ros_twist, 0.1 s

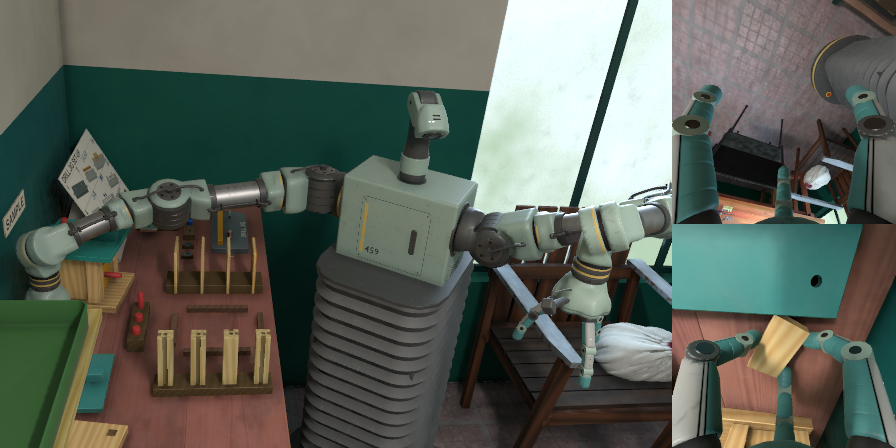R 560 -590 17, 0 0 -100, 15 -99 0, 51, tips 0 -36 146, 27 16 145, -27 17 145. L 339 419 288, 0 0 -100, 0 -100 0, 142, tips 0 82 147, 71 -41 147, -71 -41 147. Base. Camera 1380 402 946, -83 -35 -44, -44 89 10

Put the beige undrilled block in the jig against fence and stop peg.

right_twist: {linear: {x: 0.001, y: 0.002, z: 0.016}, angular: {x: 0.00, y: 0.00, z: 0.00}}
right_gripper: {position: 0.034}
right_thumb: {thumb_x: 0.000, thumb_y: 0.014, thumb_z: -0.001}
right_index: {index_x: 0.000, index_y: 0.000, index_z: 0.000}
right_middle: {middle_x: 0.001, middle_y: -0.010, middle_z: 0.005}
left_twist: {linear: {x: 0.000, y: 0.000, z: 0.000}, angular: {x: 0.00, y: 0.00, z: 0.00}}
left_gripper: {position: 0.142}
left_thumb: {thumb_x: 0.000, thumb_y: 0.000, thumb_z: 0.000}
left_index: {index_x: 0.000, index_y: 0.000, index_z: 0.000}
left_middle: {middle_x: 0.000, middle_y: 0.000, middle_z: 0.000}
cmd_vel: {linear: {x: 0.000, y: 0.000}, angular: {z: 0.00}}
